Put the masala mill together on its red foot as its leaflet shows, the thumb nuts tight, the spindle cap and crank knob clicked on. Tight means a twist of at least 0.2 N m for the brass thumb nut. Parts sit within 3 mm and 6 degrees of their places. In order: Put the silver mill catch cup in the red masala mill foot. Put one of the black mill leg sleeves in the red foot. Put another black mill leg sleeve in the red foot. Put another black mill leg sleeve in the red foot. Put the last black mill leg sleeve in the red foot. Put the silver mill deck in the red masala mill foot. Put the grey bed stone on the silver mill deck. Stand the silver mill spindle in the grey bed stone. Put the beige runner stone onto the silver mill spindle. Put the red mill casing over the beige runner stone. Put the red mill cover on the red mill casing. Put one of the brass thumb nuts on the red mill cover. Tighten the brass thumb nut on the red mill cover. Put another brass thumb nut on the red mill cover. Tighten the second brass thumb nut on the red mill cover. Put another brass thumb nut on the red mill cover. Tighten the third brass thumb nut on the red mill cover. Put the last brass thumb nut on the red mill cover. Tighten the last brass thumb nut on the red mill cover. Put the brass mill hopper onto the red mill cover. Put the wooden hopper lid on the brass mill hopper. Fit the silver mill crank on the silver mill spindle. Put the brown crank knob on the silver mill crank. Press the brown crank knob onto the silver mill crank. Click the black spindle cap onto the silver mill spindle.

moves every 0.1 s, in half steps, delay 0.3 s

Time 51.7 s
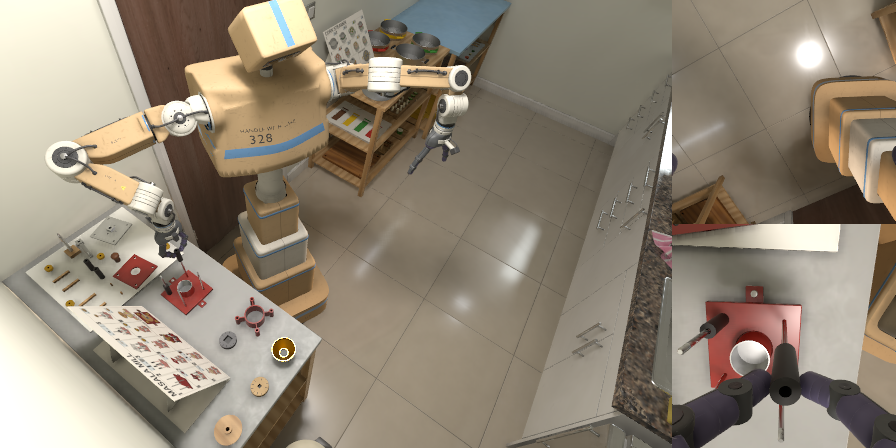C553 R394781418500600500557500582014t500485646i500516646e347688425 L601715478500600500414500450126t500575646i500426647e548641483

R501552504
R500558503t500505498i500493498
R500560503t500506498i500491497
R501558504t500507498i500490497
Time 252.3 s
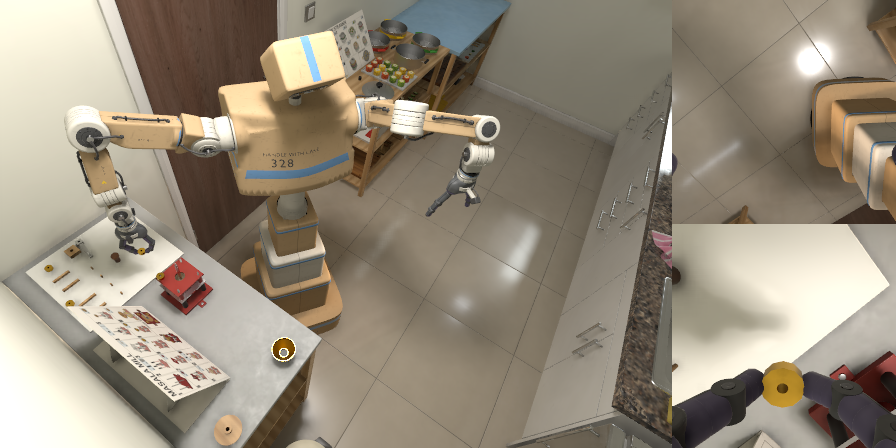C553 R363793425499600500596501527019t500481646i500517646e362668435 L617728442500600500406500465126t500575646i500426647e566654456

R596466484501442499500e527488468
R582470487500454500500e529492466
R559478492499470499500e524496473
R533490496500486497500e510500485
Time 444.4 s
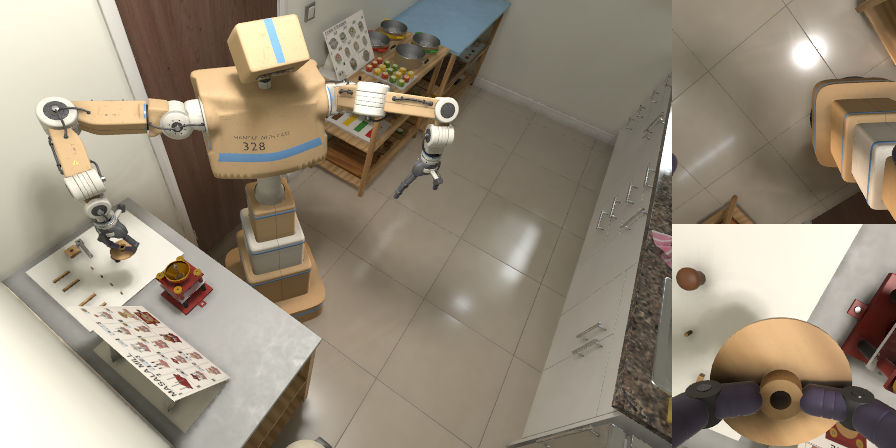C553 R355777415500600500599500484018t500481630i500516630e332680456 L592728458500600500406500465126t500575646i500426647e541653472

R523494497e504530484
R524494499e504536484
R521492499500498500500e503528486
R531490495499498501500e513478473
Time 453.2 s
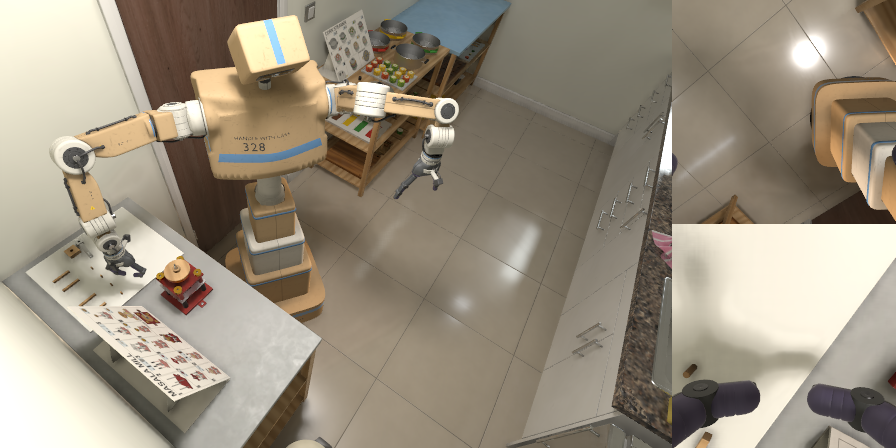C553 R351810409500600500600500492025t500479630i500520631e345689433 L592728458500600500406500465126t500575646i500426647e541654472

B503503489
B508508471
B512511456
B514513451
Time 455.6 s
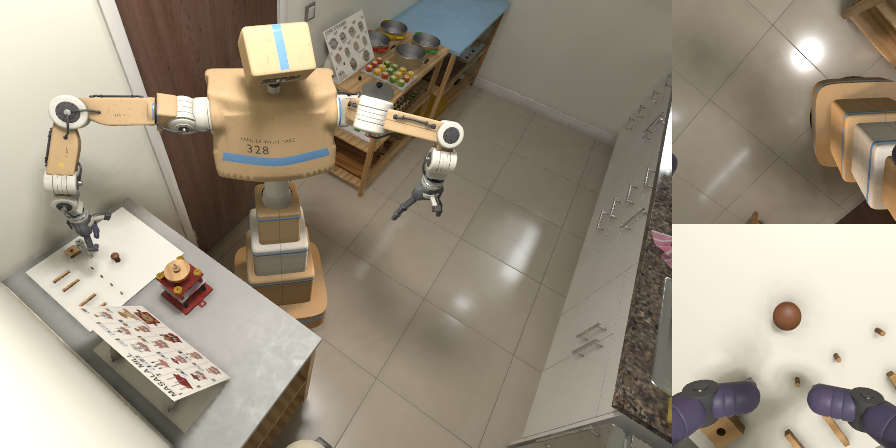C553 R320793431500600500526500403025t500479630i500520631e334681467 L589728432500600500402500482126t500575646i500426647e541653455

R456462518500562500500
R453462518500562500500
R453462518500562500500
R457464516500554500500
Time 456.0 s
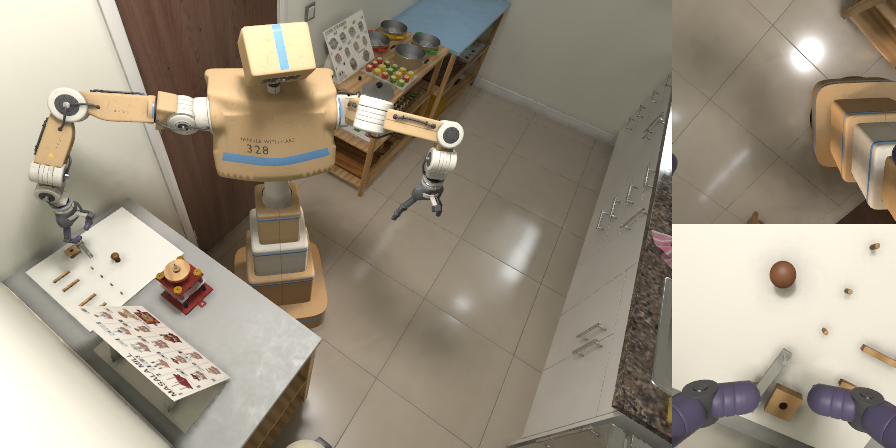C553 R310786435500600500477500403025t500479630i500520631e333678470 L589728432500600500402500482126t500575646i500426647e541653455

R463468517500542500500
R480478511500524500500
hold
R501496504
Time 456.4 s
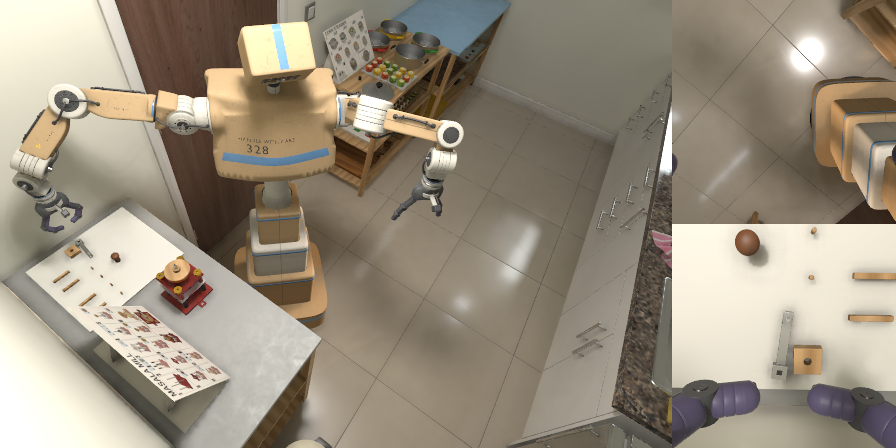C553 R299779438500600500438500422025t500479630i500520631e333677472 L589728432500600500402500482126t500575646i500426647e541653455

hold
R503498503
R503504503e500512497 L500506503e499508499
R501516504e499528501 L500518503e499522499
R501528504e496546504 L501530504e500534500
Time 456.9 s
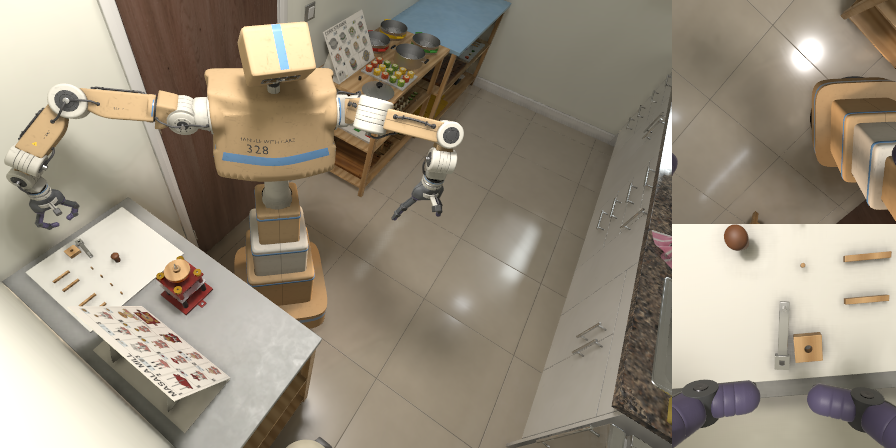C553 R298777438501600500433500426025t500479630i500520631e333677473 L589728432500600500402500482126t500575646i500426647e542653455

R503538503e496556504 L503540503e501542499
R503548503e496562501 L503550503e499548496
R503550503e496562501 L503552503e497550494
R503544503e497556500 L501546504e499546496
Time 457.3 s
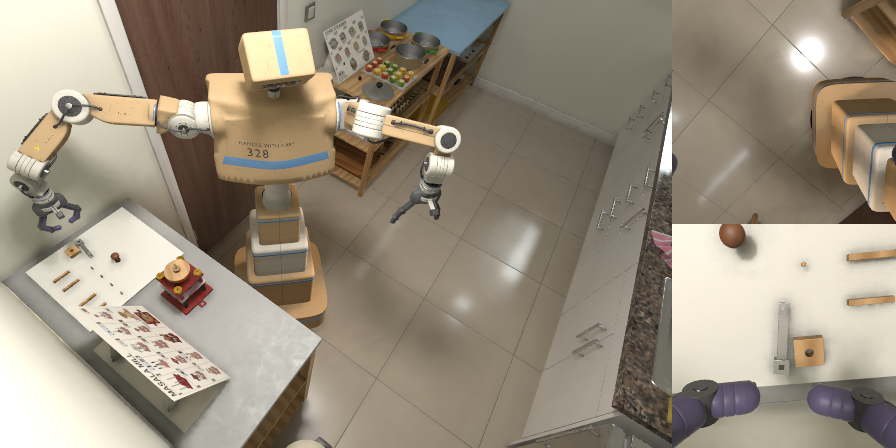C553 R297783438500600500433500426025t500479630i500520631e332683473 L589733432500600500402500482126t500575646i500426647e541658455

R503534506501502501500e499546501 L501536504e500538500
R503532506e499546501 L503536503e500540500
R504536504500500500500e500548500 L503538503e500542500
R503540503e499550499 L501542504e499544499
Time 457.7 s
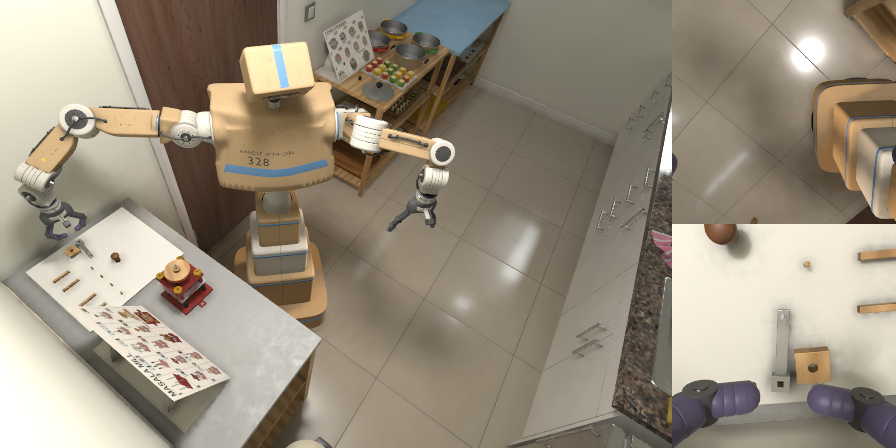C553 R297794438500600500433500426025t500479630i500520631e332695474 L589744432500600500402500482126t500575646i500426647e541668454

R501538504e499548499 L500540503e499542499
R501538504e500548500 L501540501e500542497
R503540503e500548500 L503540503e500542497
R503536503e500546500 L503538503e499540499
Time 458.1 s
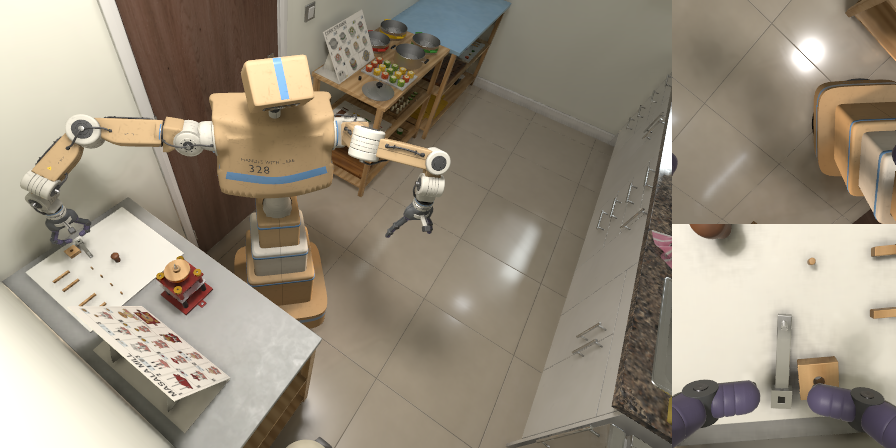C553 R298803438500600501433501426025t500479630i500520631e331705474 L589753432500600500402500482126t500575646i500426647e541677454

R504532504e499544501 L503534503e499538499
R503526503e499540501 L501526504e499534501
R503516503e499530501 L500516503e500524503
Re500514500
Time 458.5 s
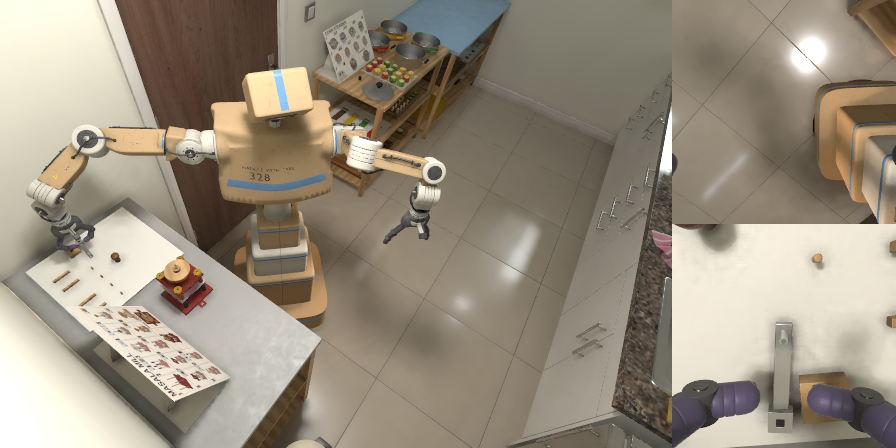C553 R297812438500600501432501426025t500479630i500520631e331715474 L589762432500600500402500482126t500575646i500426647e541686453

hold
hold
hold
R503510506
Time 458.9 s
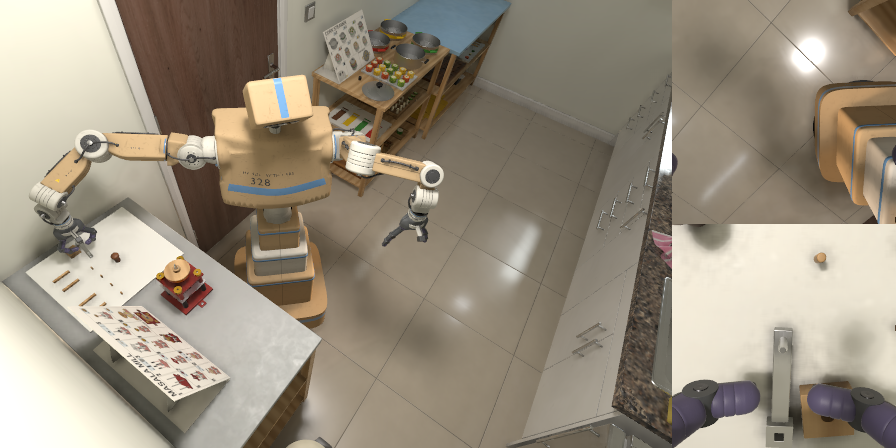C553 R297815438500600500433500426025t500479630i500520631e331721475 L589765432500600500402500482126t500575646i500426647e541691454

R500524508499500501500
R500534506
R501538504
R501534504
R503524503
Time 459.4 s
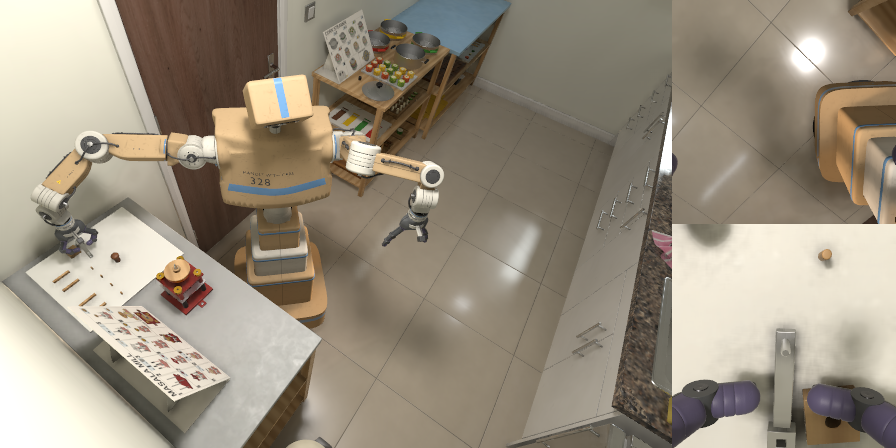C553 R297818439500600500433500426025t500479630i500520631e331722475 L589765432500600500402500482126t500575646i500426647e541691454

R503512503
hold
hold
hold
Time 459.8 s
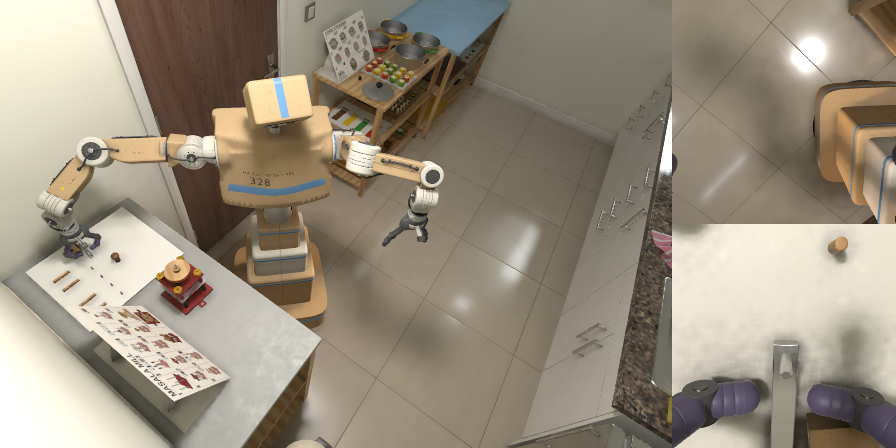C553 R297825439500600500433500426025t500479630i500520631e331726474 L589765432500600500402500482126t500575646i500426647e541691454

R503496503
hold
R503500503
R503504503
R503504503
R503496503
R501496504
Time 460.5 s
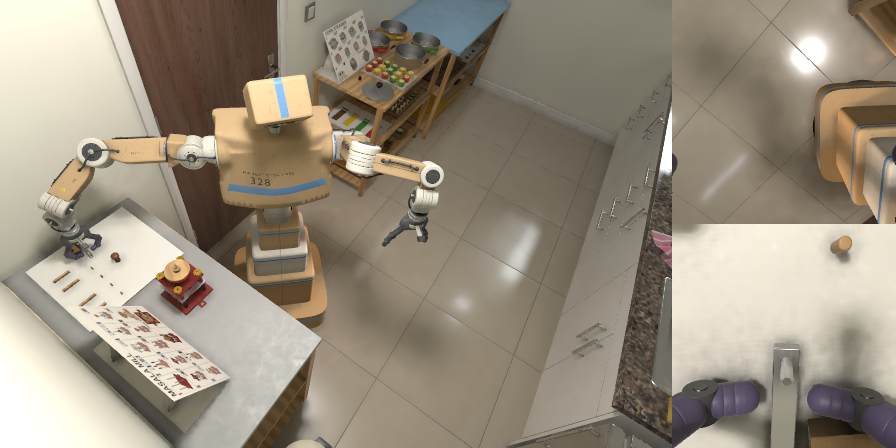C553 R297826439500600500433500426025t500479630i500520631e331727474 L589765432500600500402500482126t500575646i500426647e541691454

hold
hold
hold
hold
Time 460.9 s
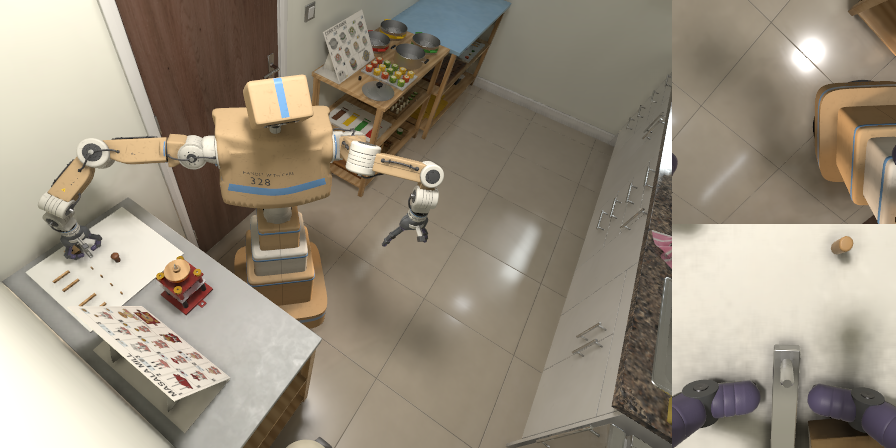C553 R297826439500600500433500426025t500479630i500521631e331727474 L589765432500600500402500482126t500575646i500426647e541691454

Rt500505500i500495500
hold
Ri500495500
Rt500503500i500495500
Ri500495500
Rt500503500i500495500
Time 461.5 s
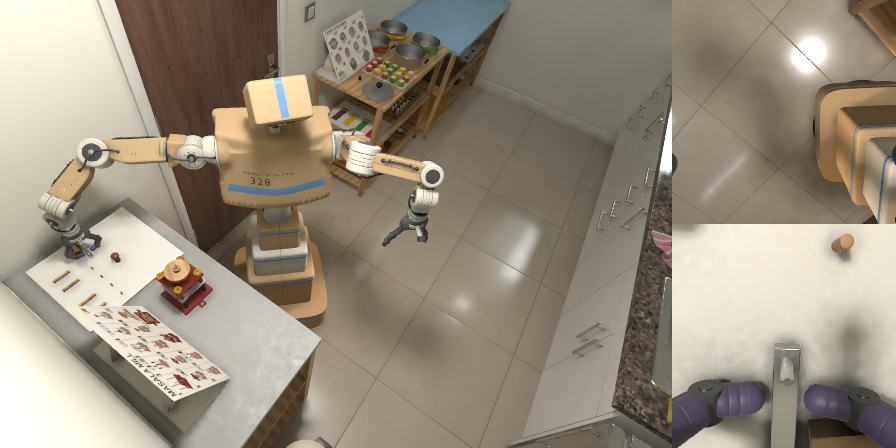C553 R297826439500600500433500426018t500483630i500517631e331727474 L589765432500600500402500482126t500575646i500426647e541691454

Rt500499500i500499500
Rt500501498i500496497
Rt500504497i500492495
Rt500506496i500490494
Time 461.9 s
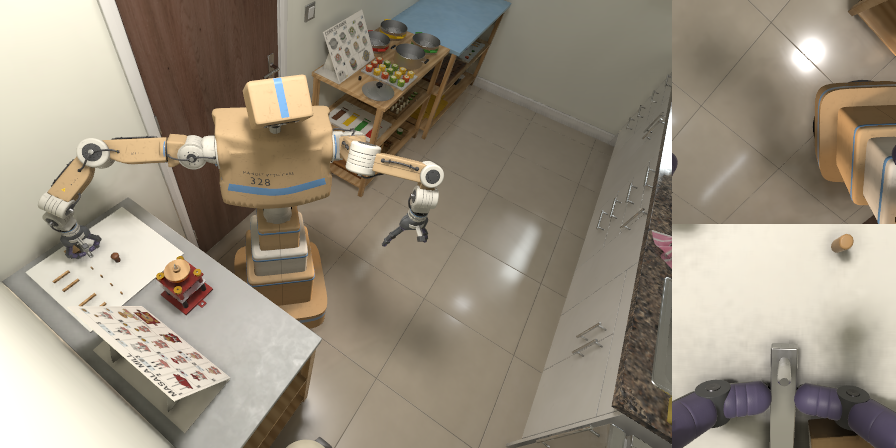C553 R297826439500600500433500426011t500485630i500513631e331727474 L589765432500600500402500482126t500575646i500426647e541691454

hold
Rt500506497i500491496
hold
hold
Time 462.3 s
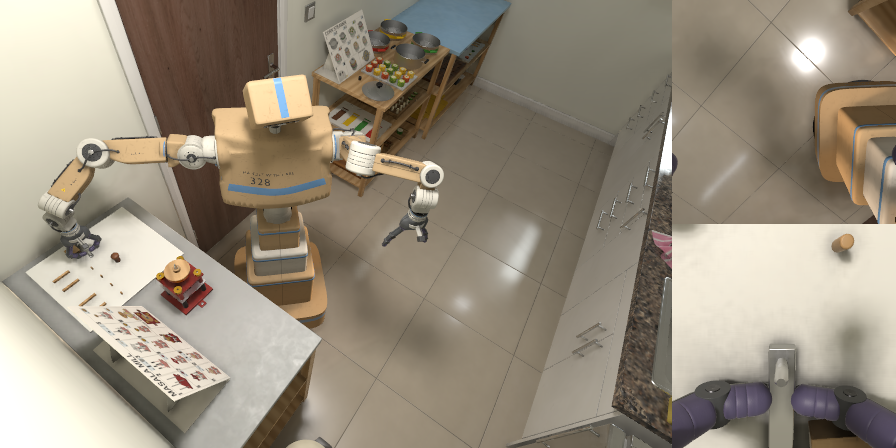C553 R297827439500600500433500426010t500485629i500511630e331727474 L589765432500600500402500482126t500575646i500426647e541691454

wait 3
R504496504
hold
hold
R516494496
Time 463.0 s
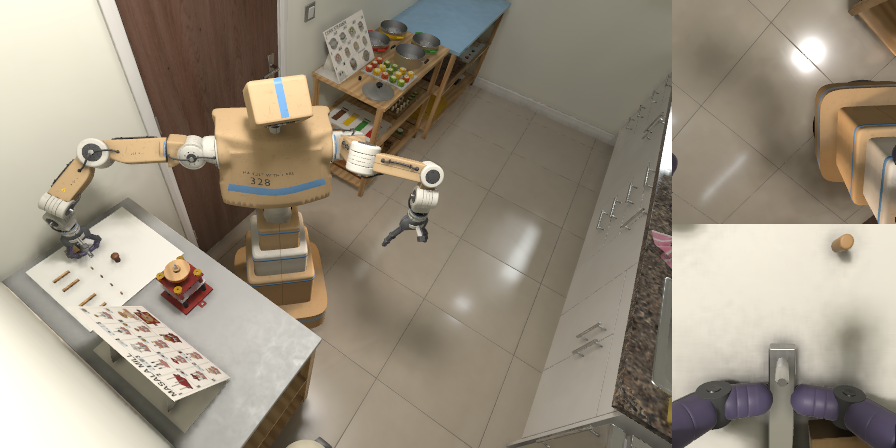C553 R297826439500600500433500426009t500486629i500511630e331727474 L589765432500600500402500482126t500575646i500426647e541691454

R528494489
R531494486
R528496489
R517496495
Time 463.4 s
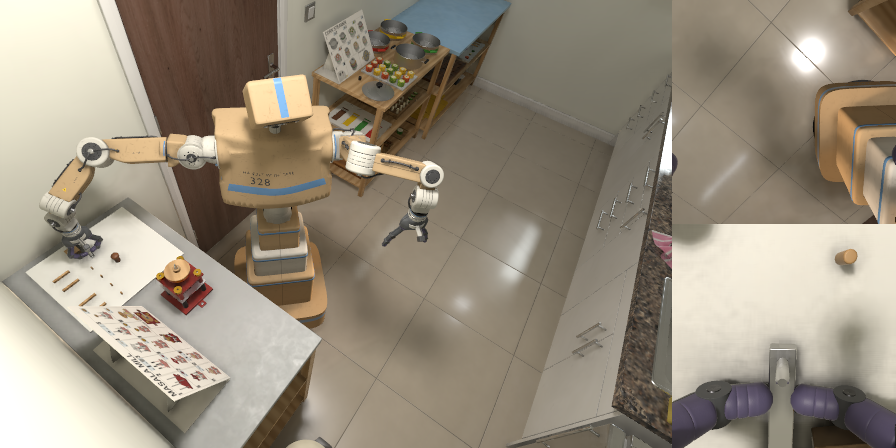C553 R299826438500600500433500426009t500486629i500511630e331726474 L589765432500600500402500482126t500575646i500426647e541691454

hold
hold
hold
Rt500503499i500495498
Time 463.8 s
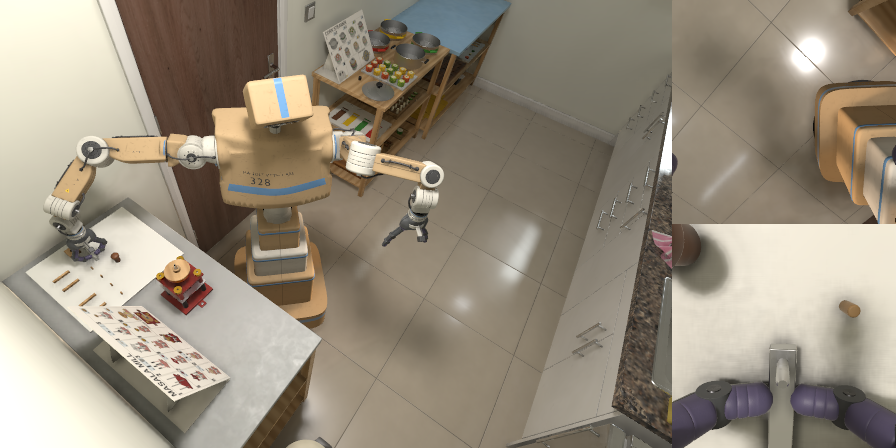C553 R304826435500600500433500426009t500486629i500511630e331726474 L589765432500600500402500482126t500575646i500426647e541691454

Rt500500499i500499500
Rt500498500i500502500
Rt500496500i500504500
Rt500493501i500509499
Rt500495500
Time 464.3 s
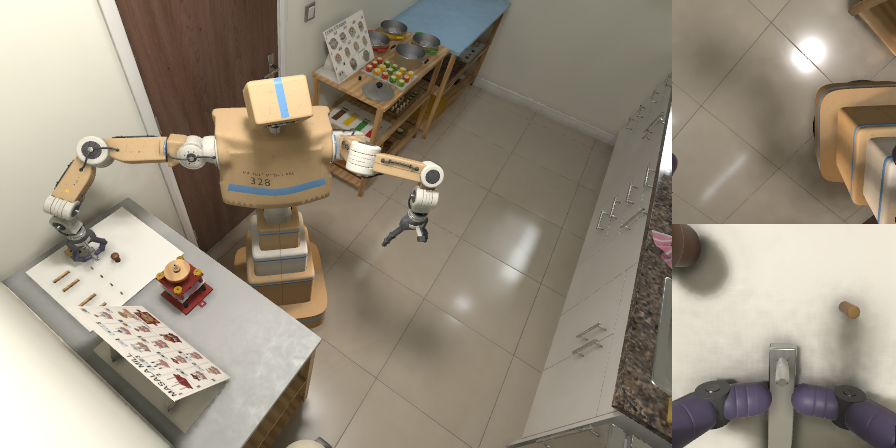C553 R304826435500600500433500426011t500485630i500512631e331726474 L589765432500600500402500482126t500575646i500426647e541691454

Rt500498500i500505500
hold
hold
hold
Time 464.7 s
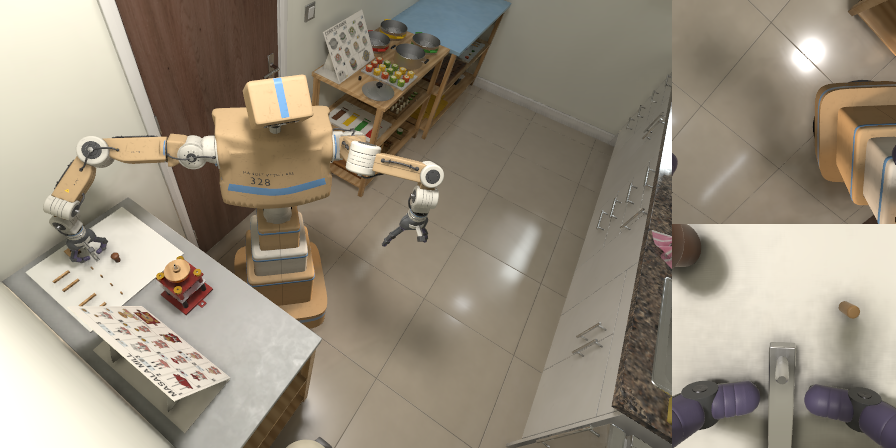C553 R304826435500600500433500426025t500479630i500520630e331726474 L589765432500600500402500482126t500575646i500426647e541691454

hold
R493496513
R483496522
R480496525
R481496524499498499500
R490496515
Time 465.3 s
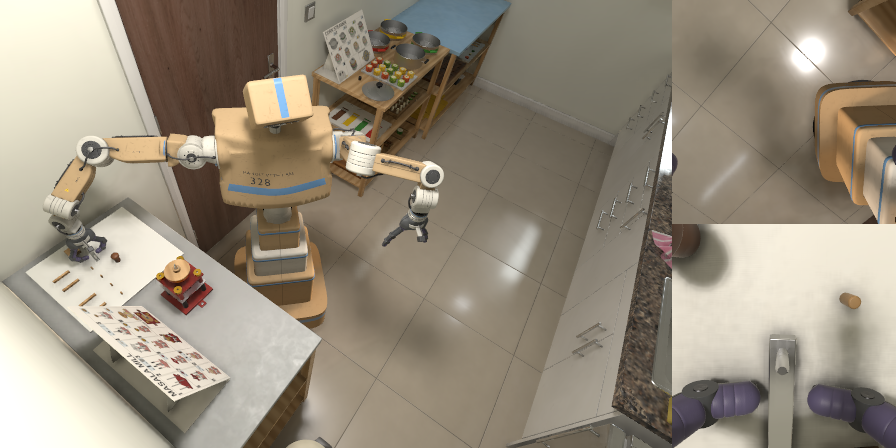C553 R302826437500600500433500426025t500479630i500520630e331725474 L589765432500600500402500482126t500575646i500426647e541691454

hold
hold
hold
R503500503
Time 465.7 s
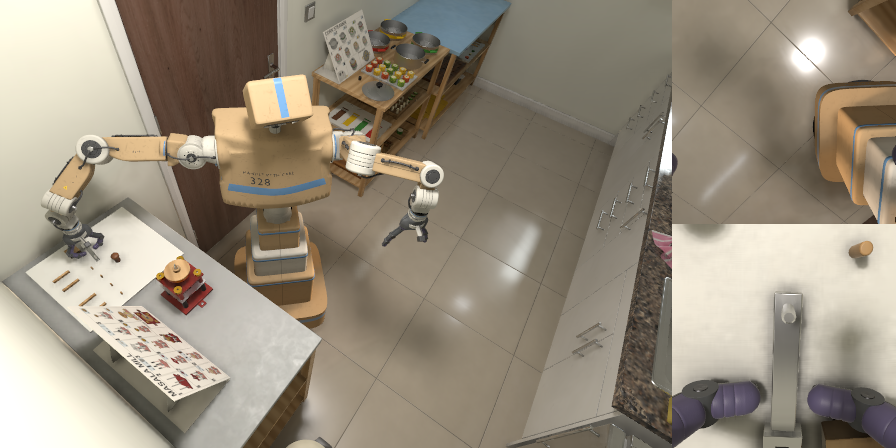C553 R299826440501600500433500426025t500479630i500520630e331724475 L589765432500600500402500482126t500575646i500426647e541691454

R503504503
R501504504
R503496503
hold
hold
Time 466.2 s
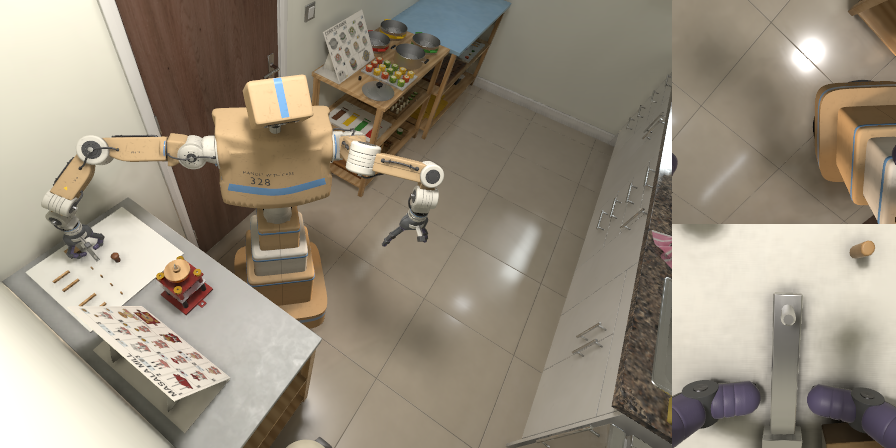C553 R299827440500600499433500426025t500479629i500520630e331725475 L589765432500600500402500482126t500575646i500426647e541691454

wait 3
Rt500505500i500496500
Ri500495500
R501496504
Rt500503500i500495500
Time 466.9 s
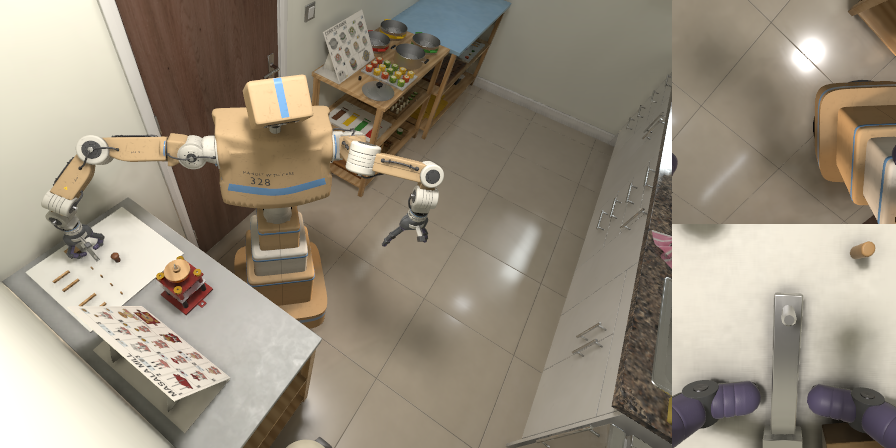C553 R299827440500600500433500426025t500479630i500520630e331725475 L589765432500600500402500482126t500575646i500426647e541691454

Ri500495500
Rt500503500i500495500
Rt500503500i500501500
Rt500500499i500497498
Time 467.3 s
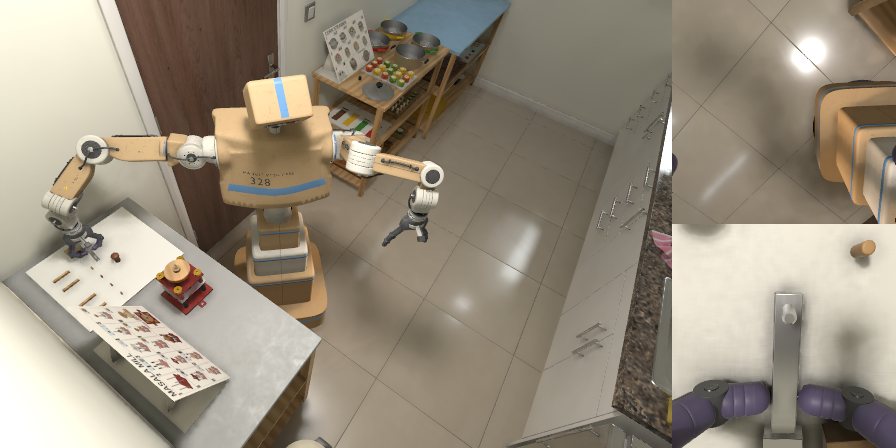C553 R299826440501600500433500426013t500485630i500515630e331725475 L589765432500600500402500482126t500575646i500426647e541691454

Rt500502497i500493496
Rt500504496i500489494
Rt500505497i500491495
Rt500506498i500491496
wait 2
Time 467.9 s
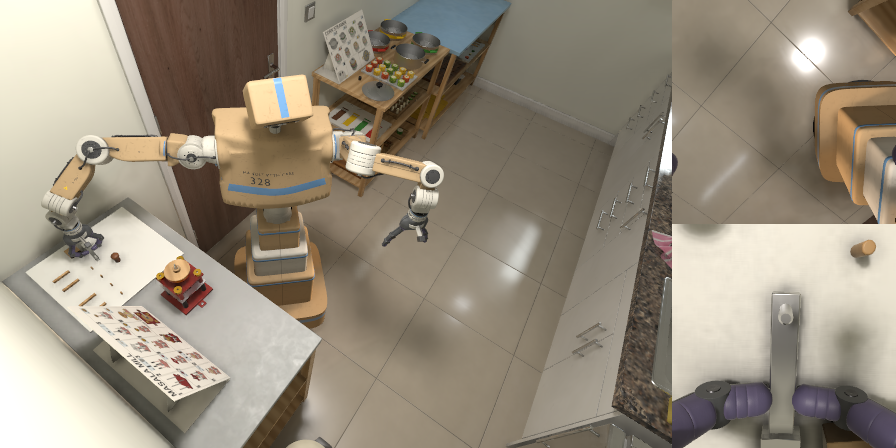C553 R299827440501600500433500426010t500486629i500512630e331725475 L589765432500600500402500482126t500575646i500426647e541691454

hold
hold
R501490501e500498497 L503490503e500492500
R501476501e500484497 L503476503e500478500
R503460503e500470500 L501462504e500464500
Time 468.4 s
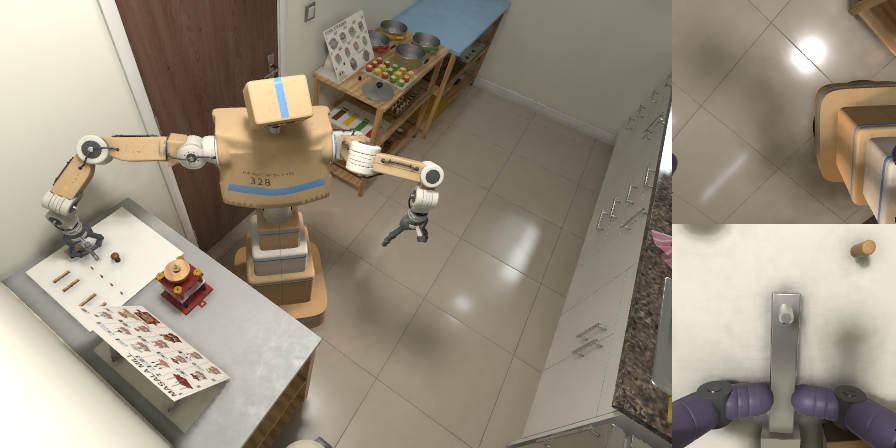C553 R299826440500600500433500426009t500486629i500512630e331725475 L589765432500600500402500482126t500575646i500426647e541691454

R503448503e499458501 L501452504e500456503
R503440503e501454501 L501444504e503452506
R501446504e500458500 L501448501e501454504
R501454504e500464500 L501458501e501458501
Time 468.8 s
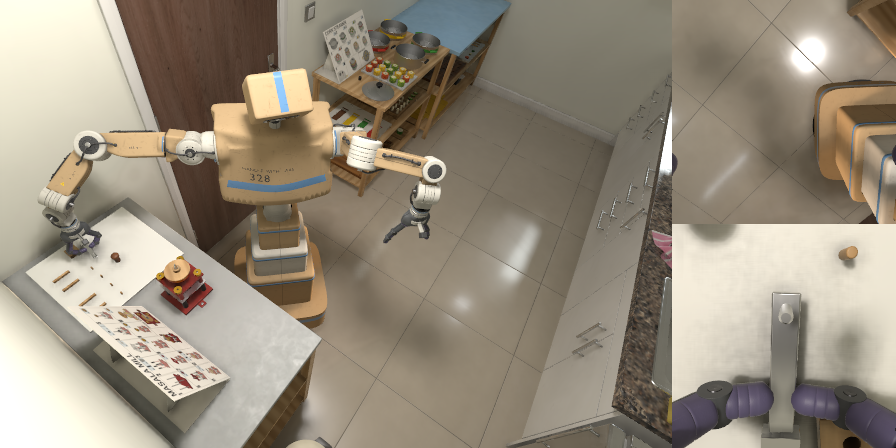C553 R299821440500600499433500426009t500486630i500512630e331720475 L589759432500600500402500482126t500575646i500426647e541686454

R503458503e499466499 L501460501e500462500
R503456503e500464497 L503458503e500462500
R503454503e500462497 L503458503e500460500
R503460506e500468497 L501464504e499462499
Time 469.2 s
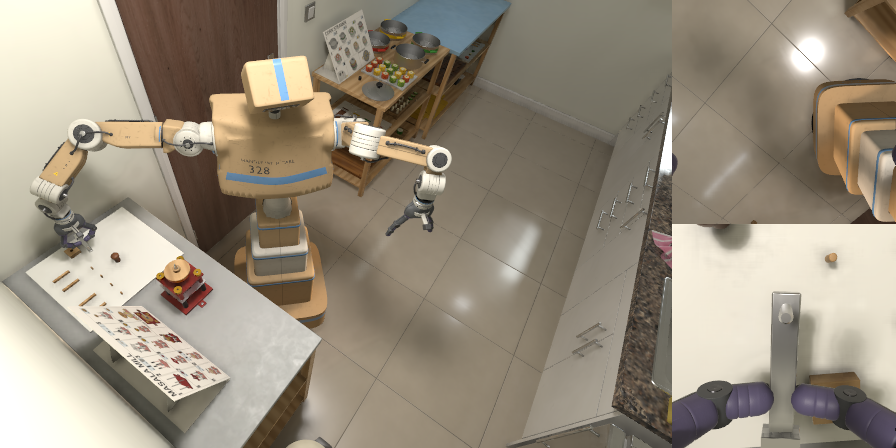C553 R299810440500600500433500426009t500486630i500512630e331710476 L589748432500600500402500482126t500575646i500426647e541676455

R503478506e499482496 L501480504e499476496
R503490503
L501498501
hold
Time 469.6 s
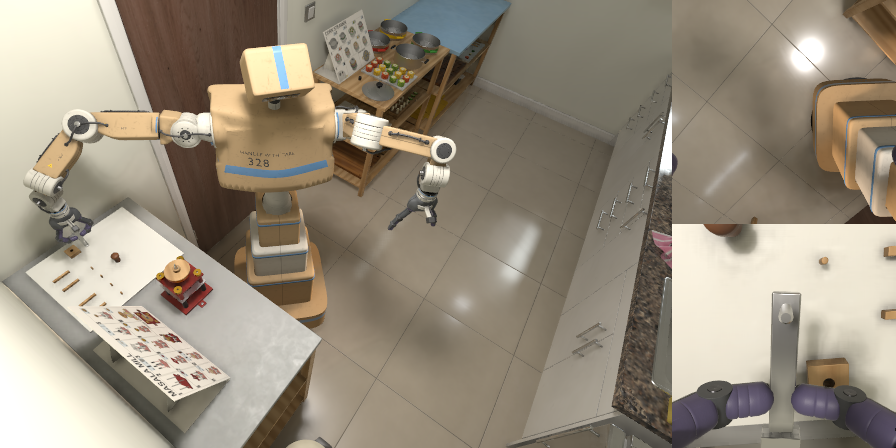C553 R299802440501600500433500426009t500486630i500512630e330702476 L589740432500600500402500482126t500575646i500426647e542667455

hold
hold
R524488496500484500500
R547480488500466500500
R561474482499452501500
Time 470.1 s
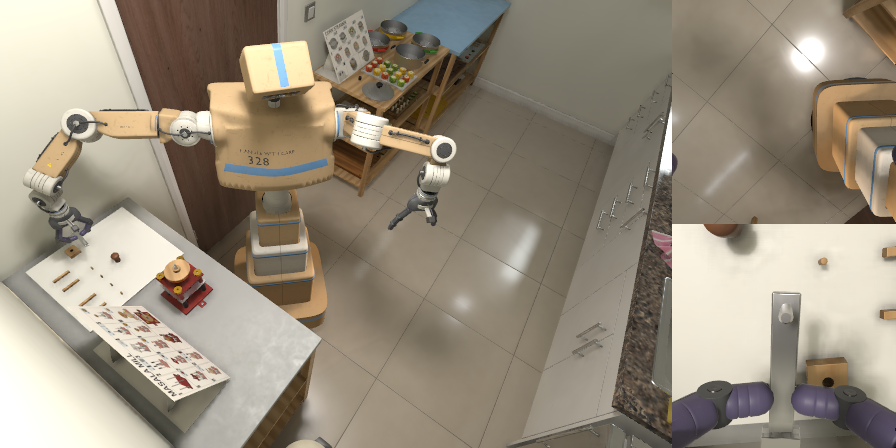C553 R299802440500600500433500426009t500486630i500512630e330701476 L589740432500600500402500482126t500575646i500426647e541666455

R571474481500440500500
R572474480500436500500
R568476481500436500500
R567476482500436500500
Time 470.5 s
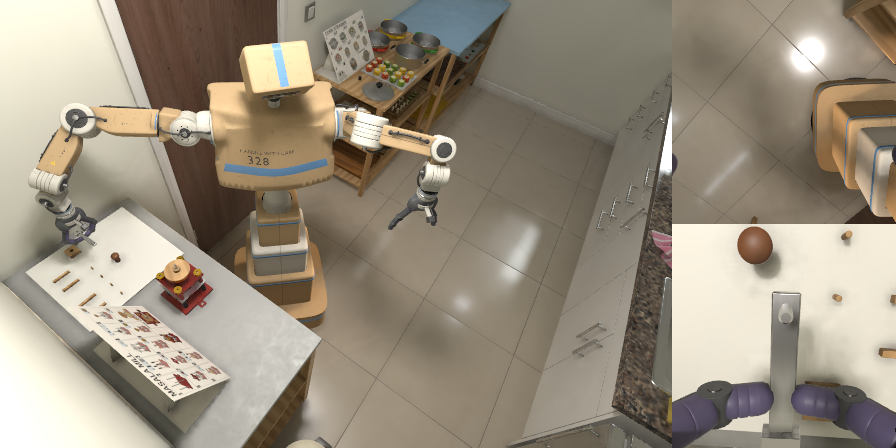C553 R307799437500600499451500413009t500486630i500512630e331696477 L589740432500600500402500482126t500575646i500426647e541666455

R562476484501436499500
R560478484501436499500
R560480484499438499500
R560478484499438499500
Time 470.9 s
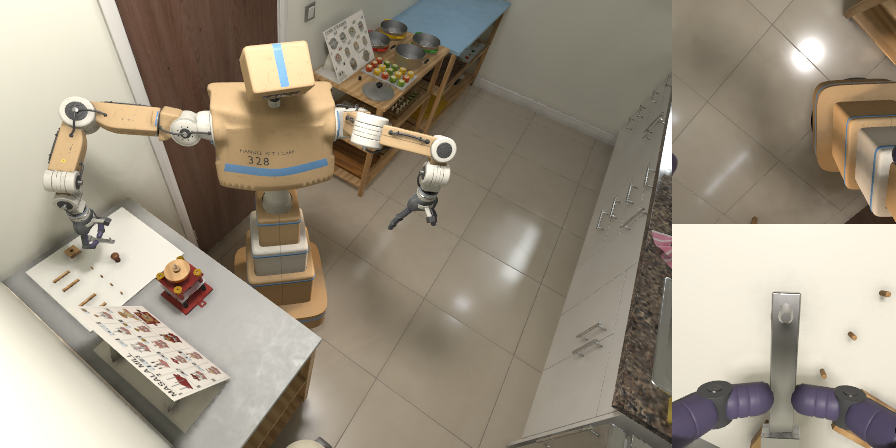C553 R322794432499600499499499400009t500486630i500512630e331693477 L589740432500600500402500482126t500575646i500426647e541666455

R557478484501436499500
R557478484501436499500
R555480485500438500500e503520475
R557480487500438500500e505508473
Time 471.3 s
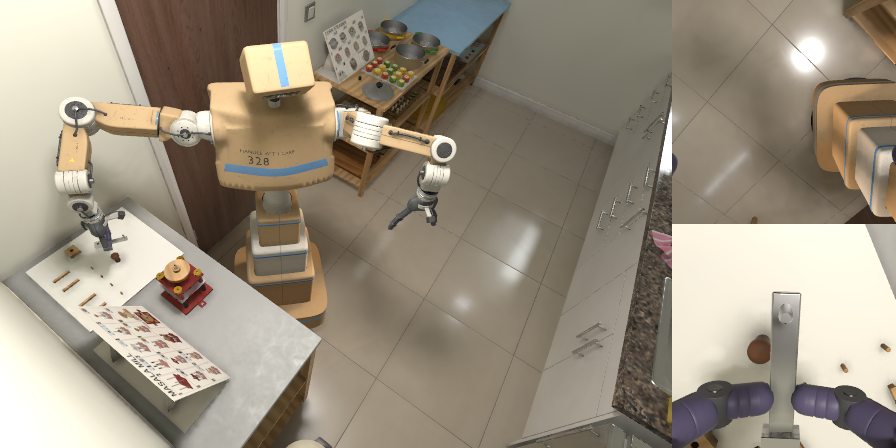C553 R335790428500600499546499411009t500486630i500512630e331693476 L589740432500600500402500482126t500575646i500426647e541666455

R557480487500438500500e509494469
R557478484499436499500t500507497i500490495e517476461
R558476482499436499500
R561478482499438499500
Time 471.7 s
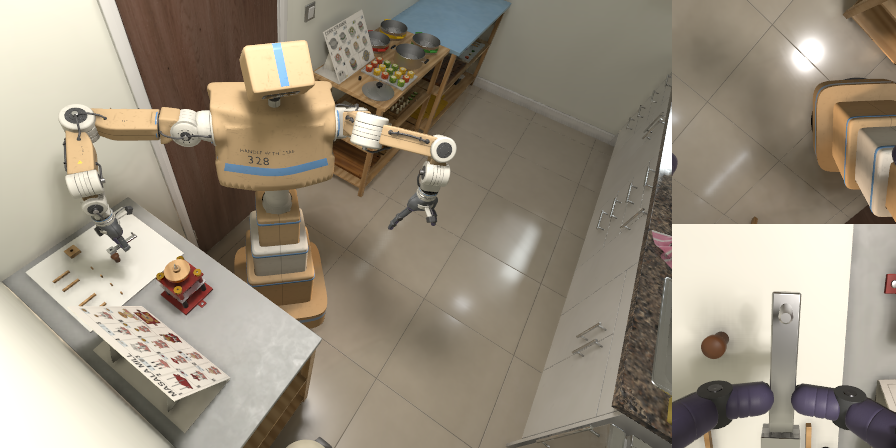C553 R347786424500600500582500443009t500486630i500512630e332696471 L589740432500600500402500482126t500575646i500426647e541666455

R561478482500436500500
R561476482501436499500
R562476481500436497500
R564476482499438499500
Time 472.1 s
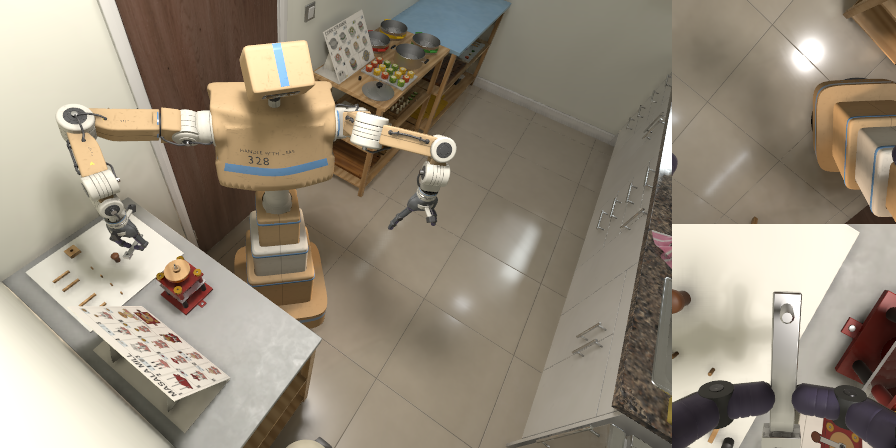C553 R360783420500600500599500489009t500487630i500512631e337688462 L589740432500600500402500482126t500575646i500426647e541666455

R567474480499438499500
R570474480499436499500
R571476478499440499500
R560486484501452499500
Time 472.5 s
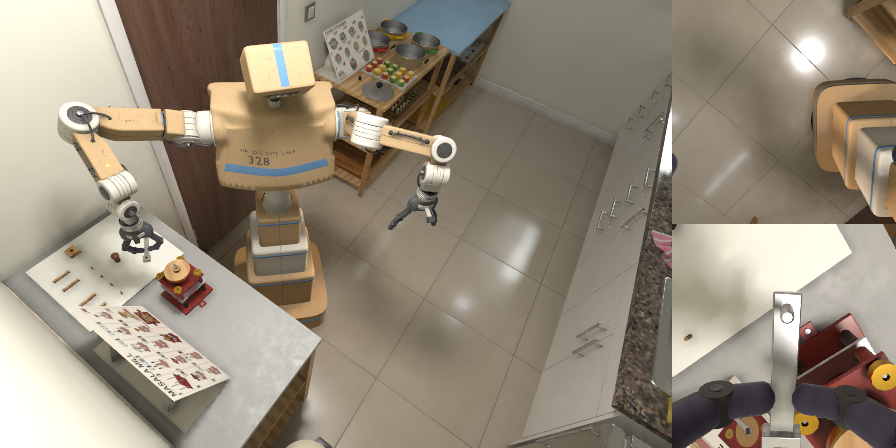C553 R373778415500600500593500537009t500487630i500512631e346679452 L589740432500600500402500482126t500575646i500426647e541666455

R543498489501466499500
R521502496499482499500
R506502500
hold
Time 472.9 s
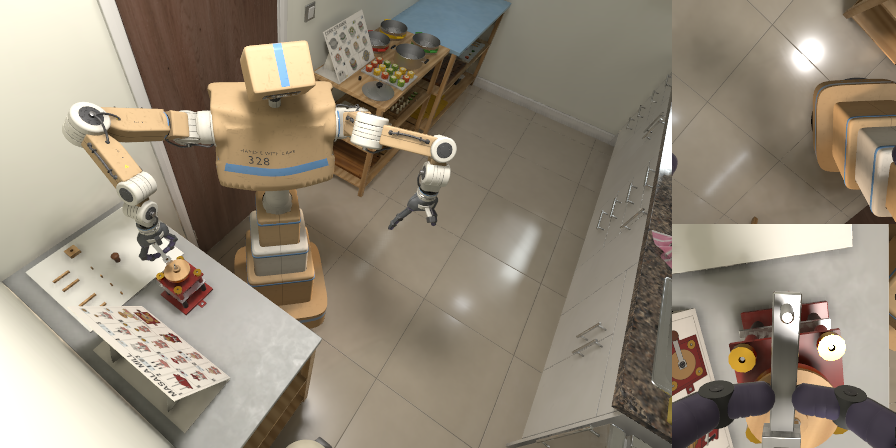C553 R388775411500600501568500573009t500487630i500512631e357672443 L589740432500600500402500482126t500575646i500426647e541666455

hold
hold
hold
hold
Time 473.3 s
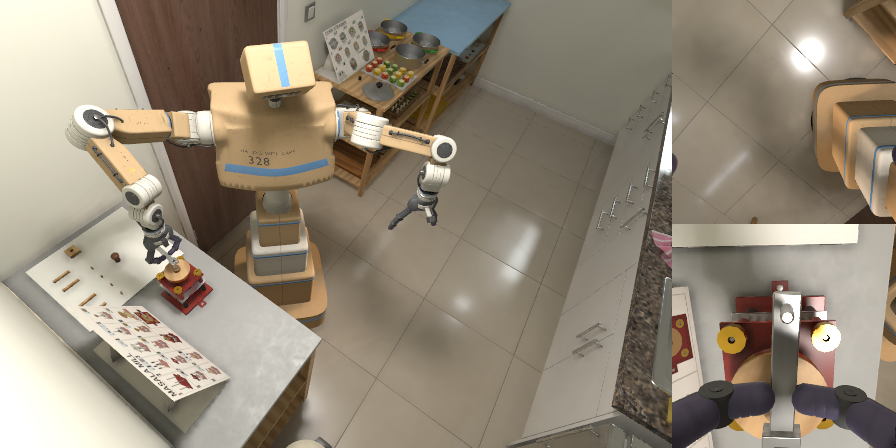C553 R391776410500600500562500579009t500487630i500512631e359672441 L589740432500600500402500482126t500575646i500426647e541666455

R500498503
hold
hold
hold
R501498501
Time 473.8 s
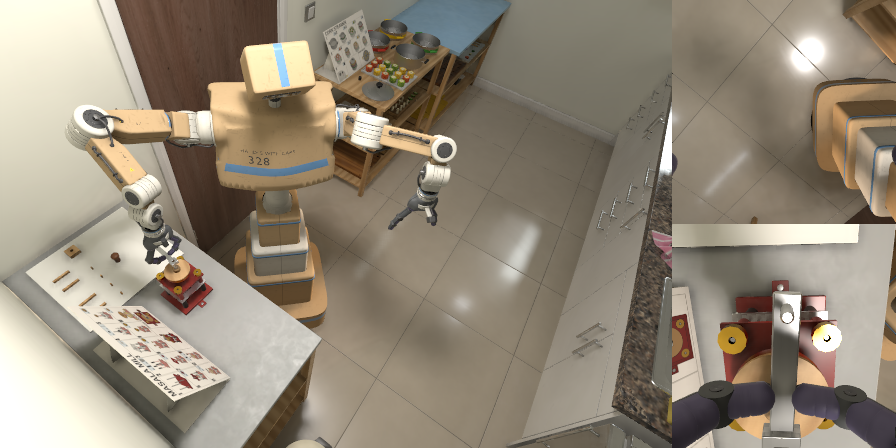C553 R391776410500600500562500579009t500487630i500512631e359672441 L589740432500600500402500482126t500575646i500426647e541666455

R500500500
R500502500
R500506503
R500508503
R501508504
R503508503
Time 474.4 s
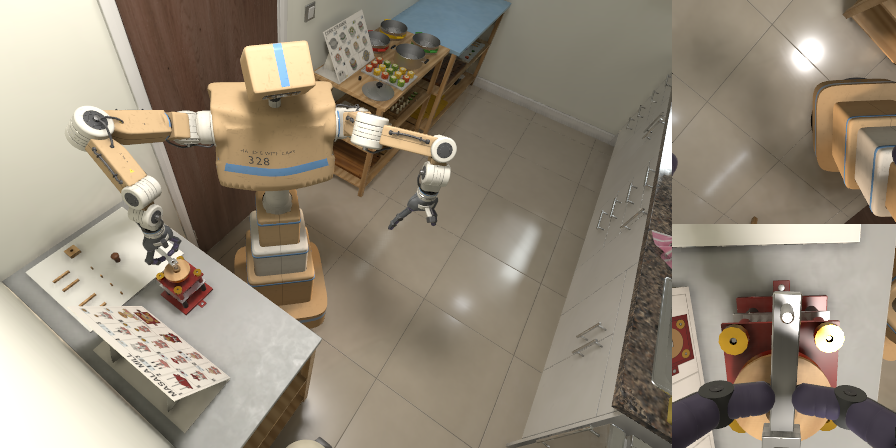C553 R390777409500600500562500578009t500487630i500512631e359673441 L589740432500600500402500482126t500575646i500426647e541666455

R501506501
R499506501500498500500
R499504501500492500500
R500504500500488500500
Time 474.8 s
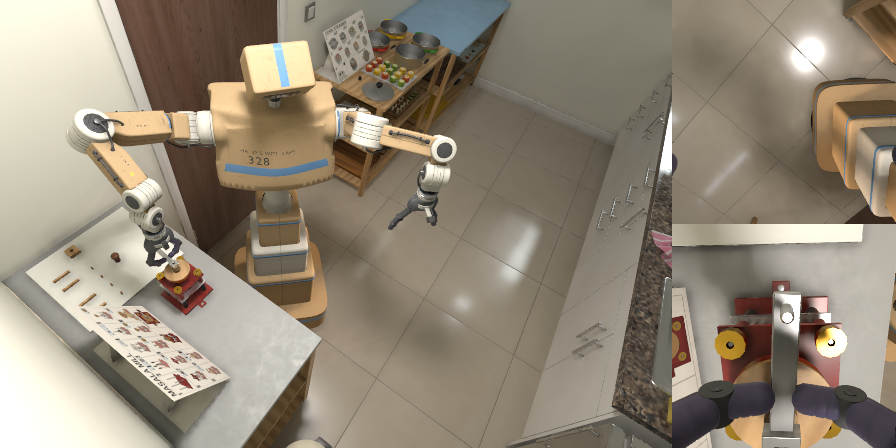C553 R390779409500600500562500578009t500487630i500512631e360674440 L589740432500600500402500482126t500575646i500426647e541666455

R499504499500488500500
R499502499499488501500
R497502500499488501500
R499502501500490500500
